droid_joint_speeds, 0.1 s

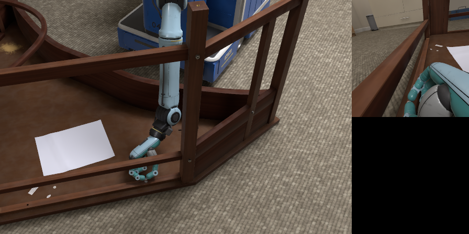R joints -29 102 33 23 48 -36 36, 973 313 51, 49 47 -74, 69 -72 0, 0, tips 20 43 129, 22 65 130, 8 52 76, -11 48 69, -25 48 62. Camera 1666 823 1287, -60 -34 -72, -51 86 2

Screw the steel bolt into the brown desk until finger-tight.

[-0.18, 0.33, -0.54, 0.03, 1.10, -0.31, -0.43, 1.00, 0.000, 0.000, 0.000, 0.000, 0.000, 0.000, 0.000, 0.000, 0.000, 0.000, 0.000, 0.000, 0.000, 0.000, 0.000]
